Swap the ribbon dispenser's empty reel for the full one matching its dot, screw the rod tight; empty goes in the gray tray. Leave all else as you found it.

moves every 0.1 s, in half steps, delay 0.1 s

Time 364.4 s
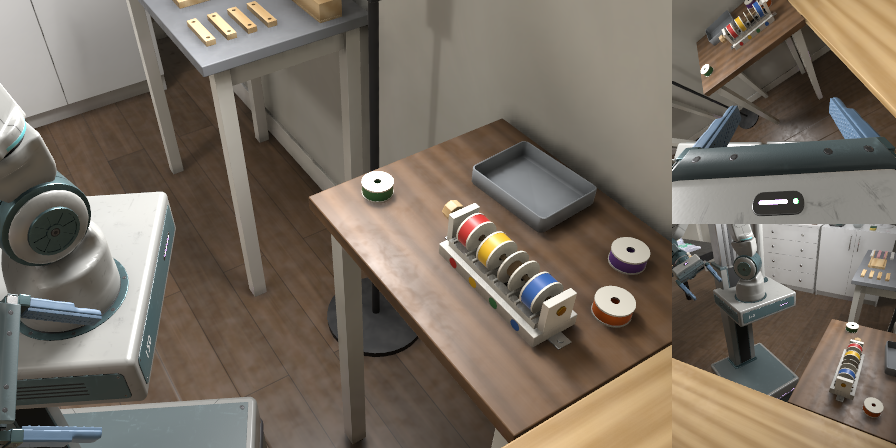C543 R436647353574560532515532406110e392552399

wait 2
R501500502500498500500
R502502503498496501500
R503504505498494501500
R505504507498490501500
R506506508497488502500
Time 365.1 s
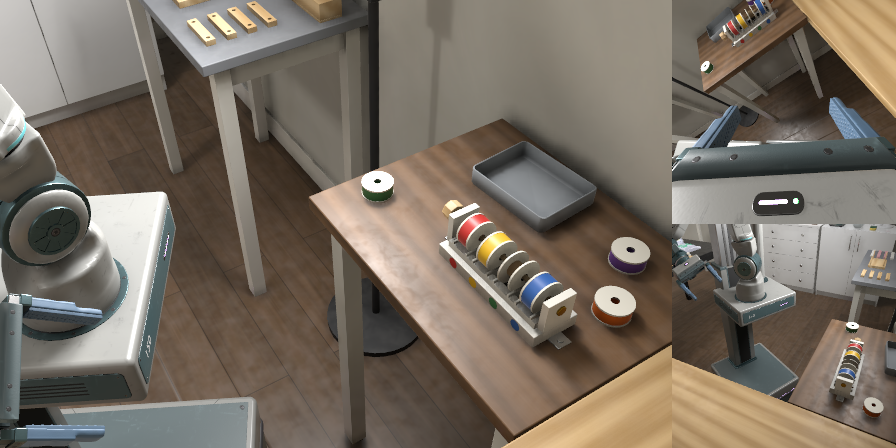C543 R437648354572560534517532407110e392552398

R505508511497486502500
R508508514497482502500
R508510514495480503500
R508512514493478505500e510502490
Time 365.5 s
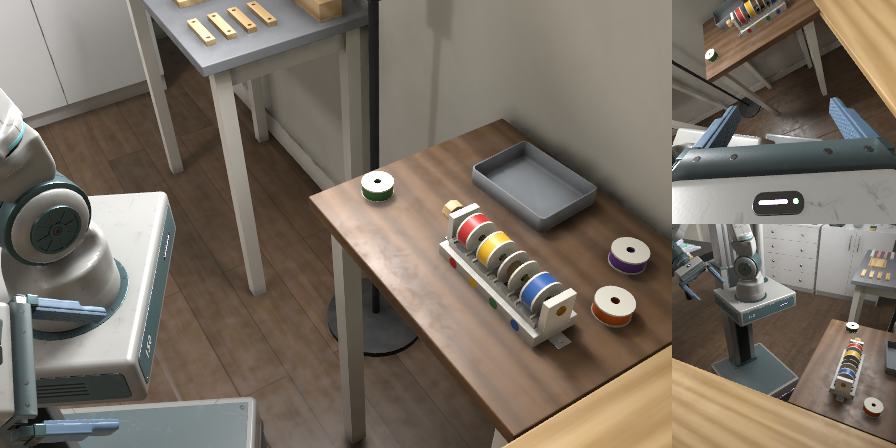C543 R438650357566562541529529409110e392553396

R507512517493474505500e512502489
R508514519493472505500e510502486
R508516519493470505500e508502484
R509516520493468505500e510504483
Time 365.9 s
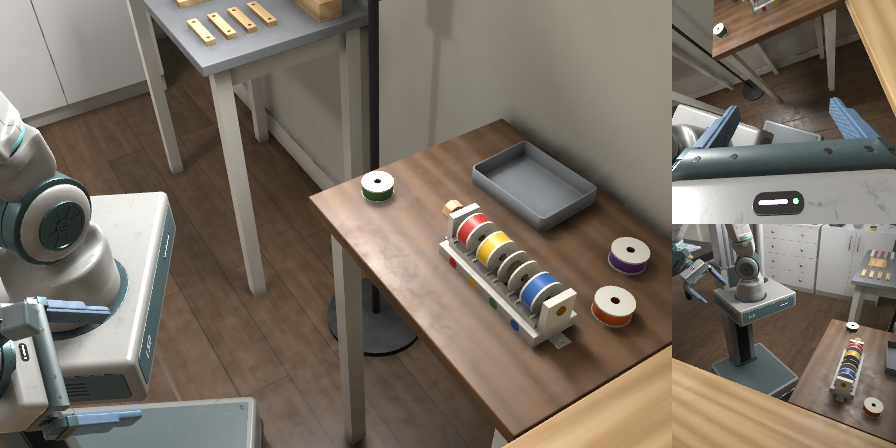C543 R440652360557566548543527414110e393553394

R508516519493464505500e511504485
R508518519492462506500e513504484
R508518519491460504500e515504482
R507520520491458504500e519504482
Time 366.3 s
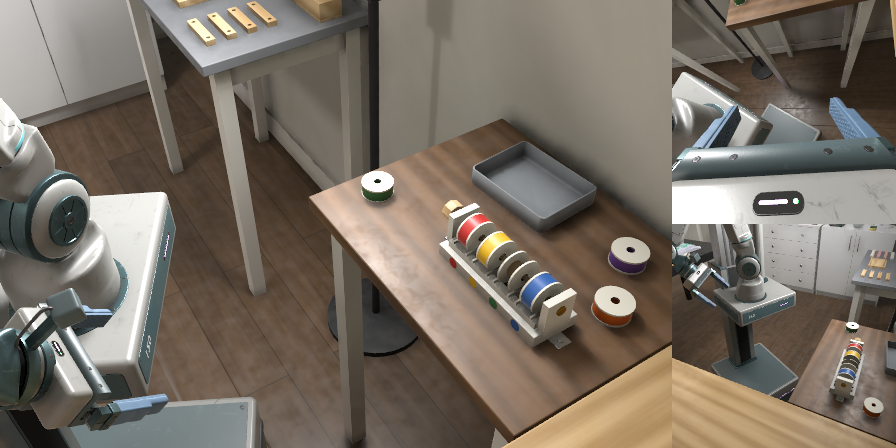C543 R442656364540571558563524426110e396554391

R507520517491456504500e522504482
R508520514491454504500e525506483
R506522513491452504500e527506483
R508522511490450502500e531506485
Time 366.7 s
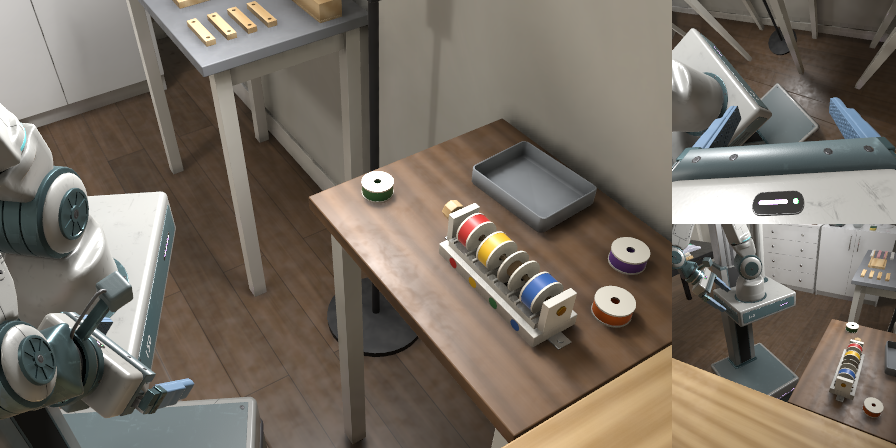C543 R443660368518576562583522449110e400555387

R511522509490448502500e534506486
R513522508488446504500e538506488
R515522507488444504500e540506491
R515520504490444502500e544508493
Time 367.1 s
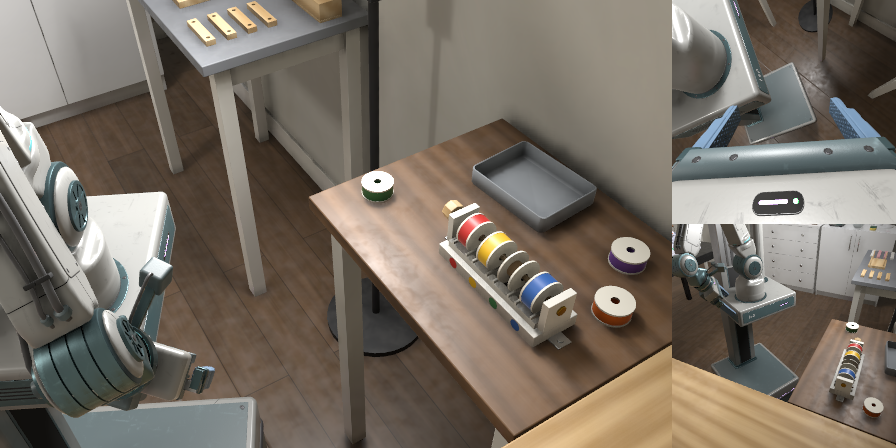C543 R445665370493581558596521483110e408556384

R518520502491442504500e547510497
R523520501491440504500e549510500
R527520500490440502500e549510504
R532518497490440502500e550508509
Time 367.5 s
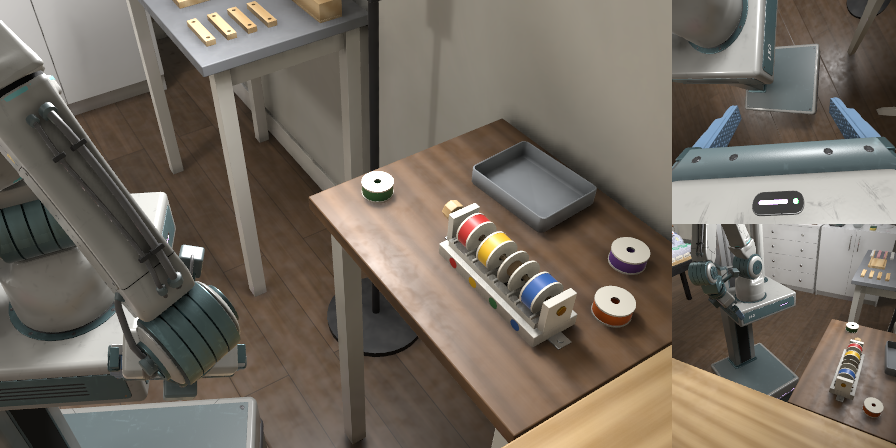C543 R449670371468584543594524524110e418558383

R536516499490438502500e554508514
R543516502491436504500e554510518
R548514503491436504500e553510524
R552514505490436502500e552510529
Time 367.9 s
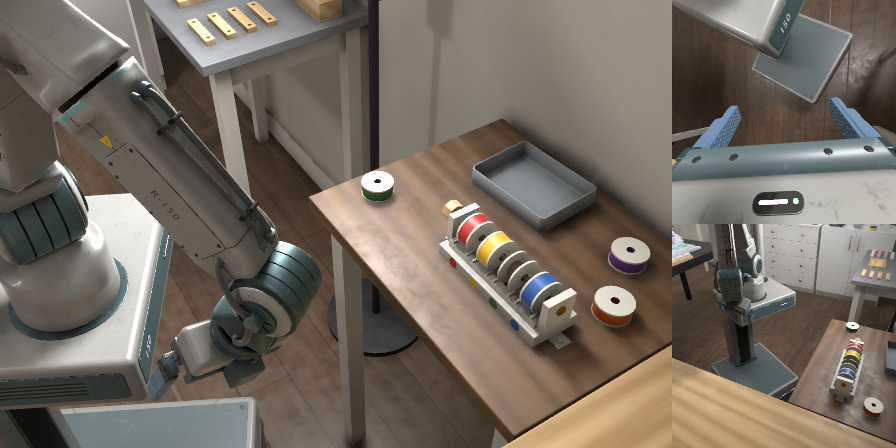C543 R457674371452586518573529562110e429560385

R556512507490436502500e550510536
R560510512491436504500e548512540
R566508517489438505500e545512544
R568506523488438504500e543510548
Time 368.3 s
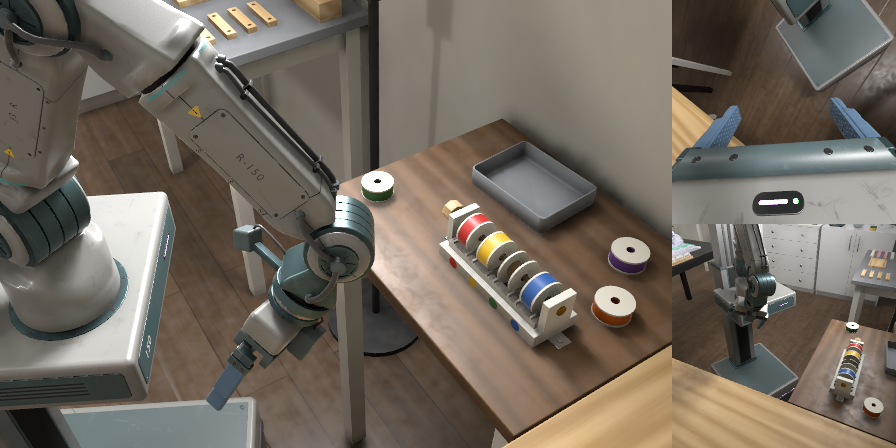C543 R469676373448585487536535586110e440563393

R571504528489436505500e540510553
R573502534489438505500e536510555
R574502543489440505500e531510559
R573500549488440504500e526510562
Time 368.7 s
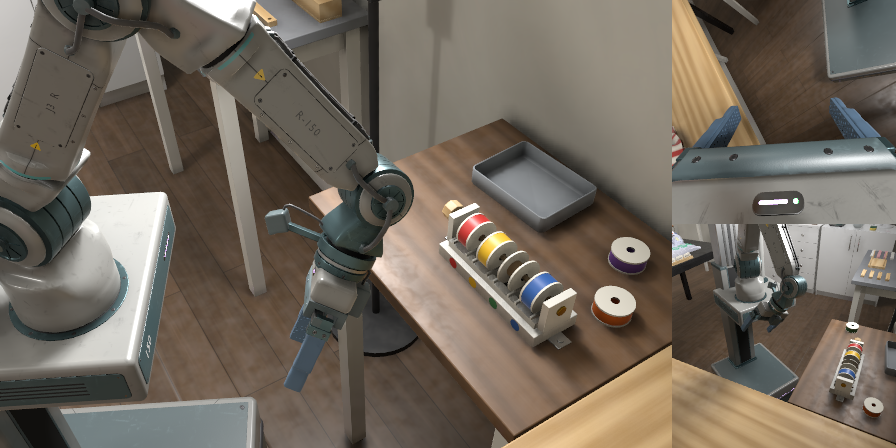C543 R484677379458580457492543590110e449565404

R572498554488440504500e522510563
R571498560488442504500e518512563
R569496567486444505500e513512564
R566494573486446505500e509512565
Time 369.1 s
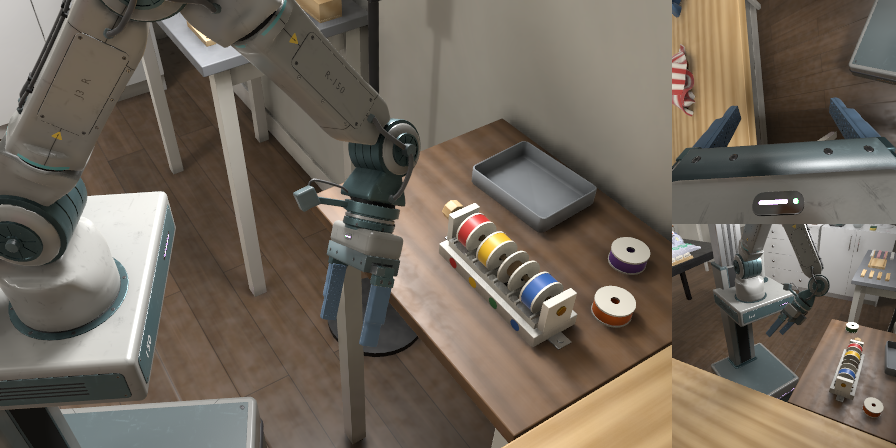C543 R500677391480575436454550573110e454568417

R561494577487448502500e505510563
R556494580487448502500e499510562
R550492585485450503500e496510561
R546492587487454502500e495510559
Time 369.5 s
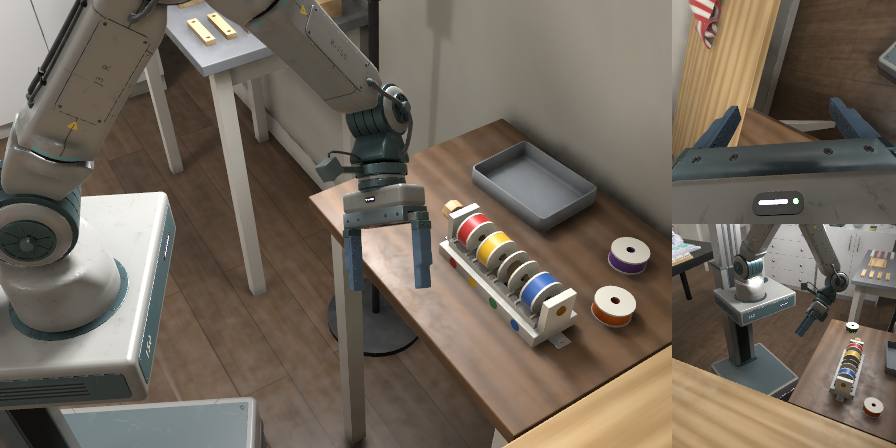C543 R513676407506567426429554544110e455570431

R541492586487456502500e490508556
R534492586487458502500e488508552
R528492585488460501500e486508549
R524492583488462501500e484508548
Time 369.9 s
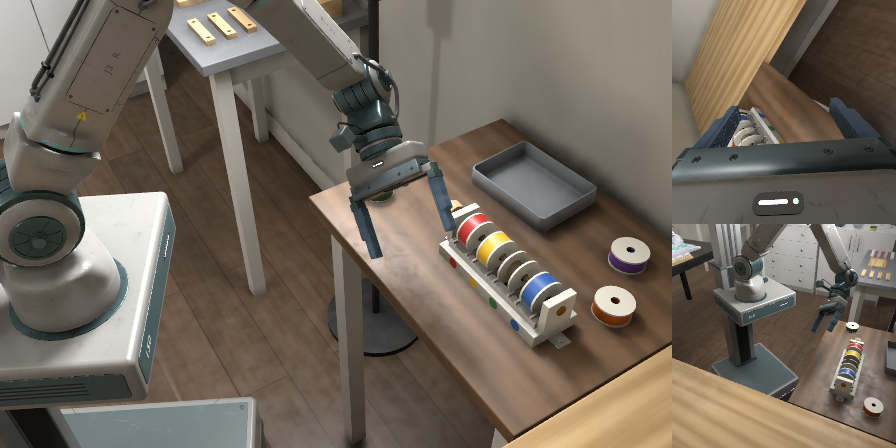C543 R521674426530560425418556512110e453572443

R519492579487466499500e484508543
R517492576489468498500e483508539
R513492571490470500500e484506536
R509492565490474500500e483506531
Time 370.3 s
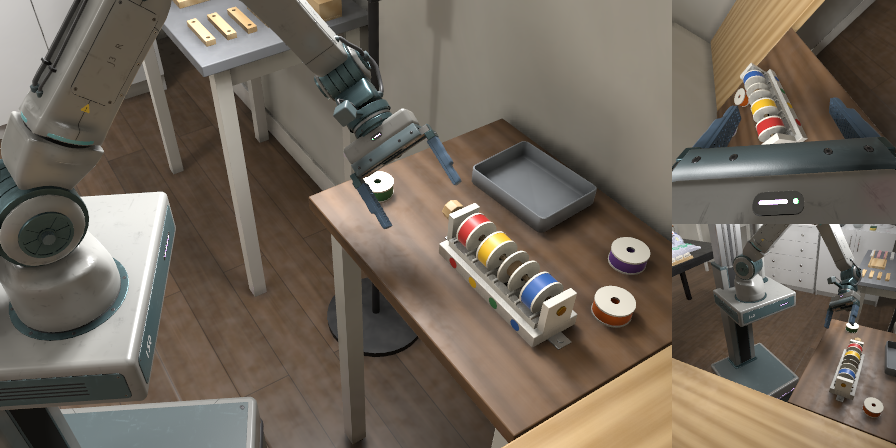C543 R526673444549553431418556485110e450574452

R505494560492476499500e483506529
R504496554493480500500e486504525
R501494546494482499500e488502521
R500496539494486499500e490502517
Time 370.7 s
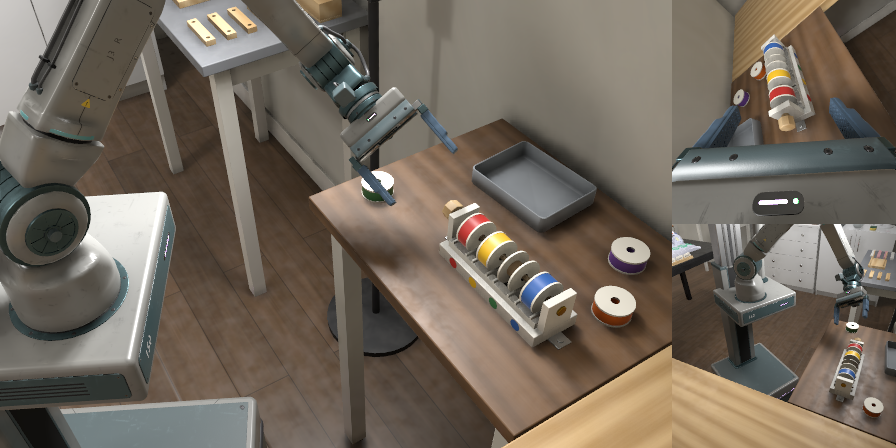C543 R527671457561549437423554467110e447575459

R499498530494488499500e490504514
R501498522497492500500
R500498514499494498500
R500498507
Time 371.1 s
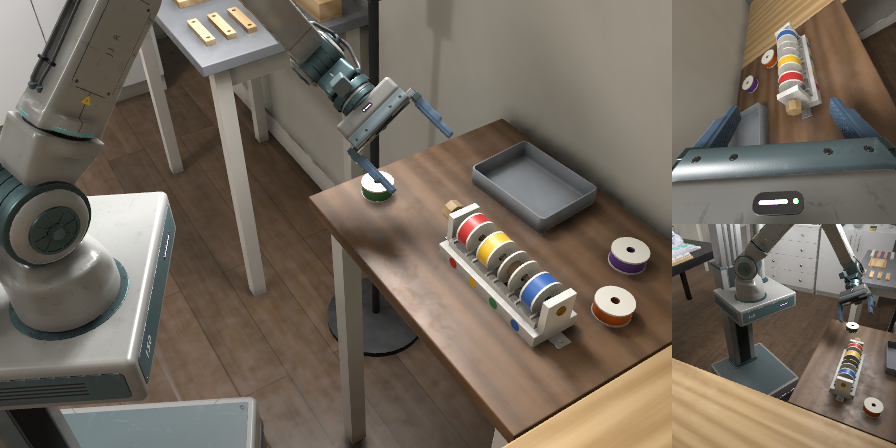C543 R527671464567546442427554458110e444576462

hold
hold
R505512497505500494460
R513526494510500483460
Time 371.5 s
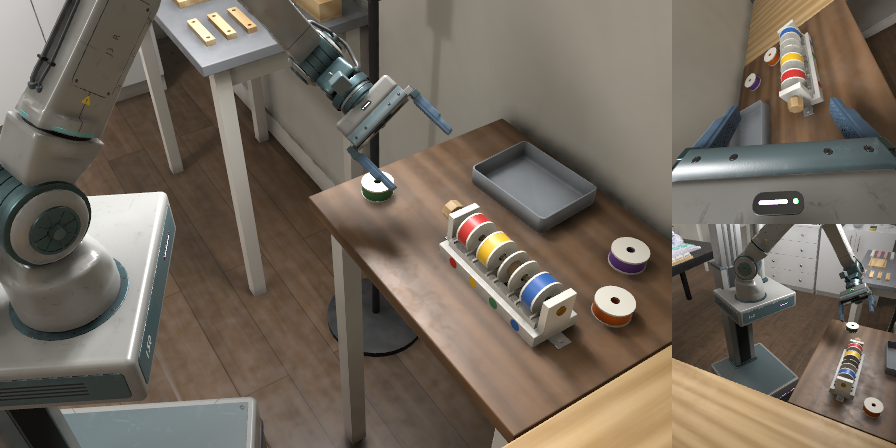C543 R527670465568546442427554457110e444576462

R521544488517500471460
R526556484522500462476
R527560483525498458500
R528558485526498457500
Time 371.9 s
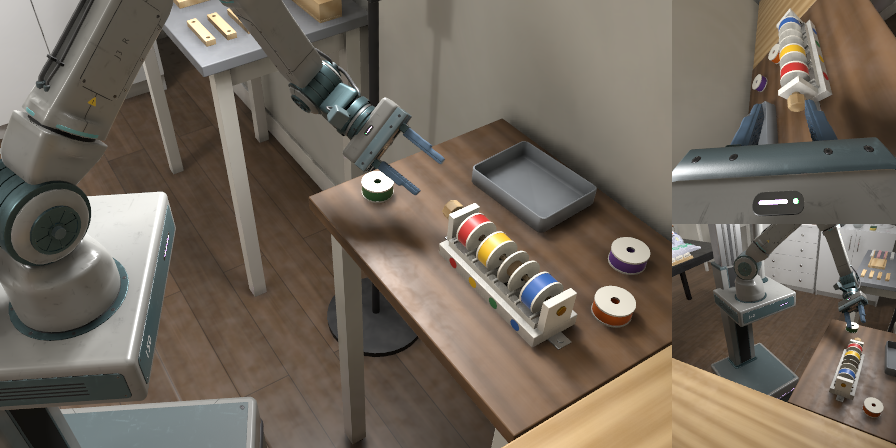C543 R531679462576538447440572465047e448582467

R530546484525500458500
R533532481522500462500
R529518482520500469500
R521508488514500478460
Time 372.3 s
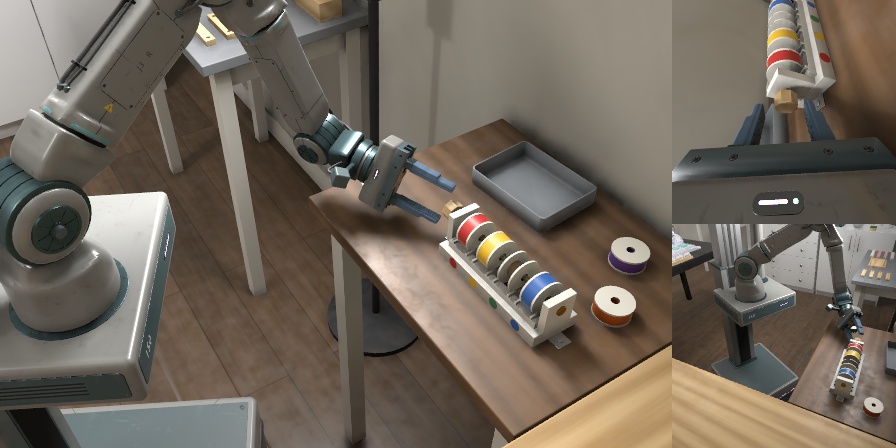C543 R538689459585522452465591479047e454596475

R510502493506500488460
R503500498502500496460
R502500499502500499490
R502500499500500500490
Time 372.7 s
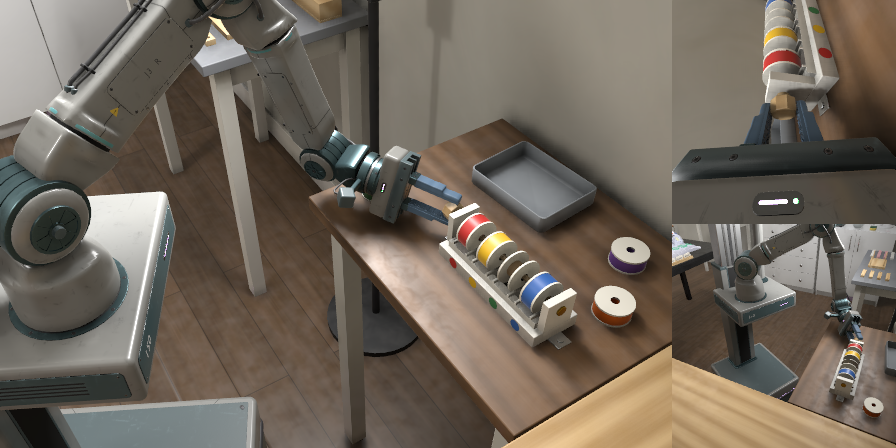C543 R541690457587516454474595485030e457599476

R502500499500500500490
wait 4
R502500499489500520500
R500502500475502542500
R500502500465502559500
R500502500459500568500
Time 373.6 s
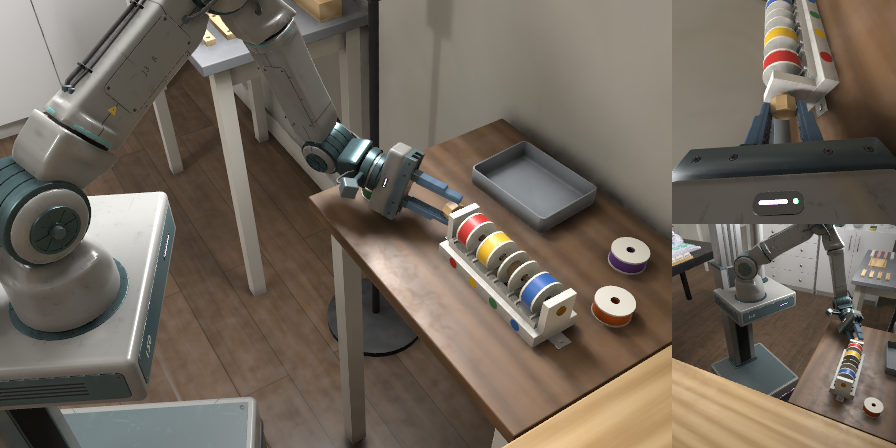C543 R541690457584525452461589478030e456596474

R499502498458500573500
R499502498457500574500
R499502498457500574500e541508461
R499502498455500575500
